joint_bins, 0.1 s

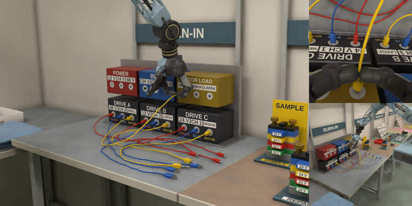R joints 22 62 17 78 -5 27 -114, 915 -114 1037, 29 15 -95, -23 97 8, 0, tips 0 -15 158, 30 114 166, 0 8 157, -30 117 163. Torso joints 772. Camera -127 -1266 1330, 62 76 -20, 77 -63 -3

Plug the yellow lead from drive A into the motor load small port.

127 129 128 126 128 129 128 0 128 128 128 128 127 128 128 128 129 128 126 129 128
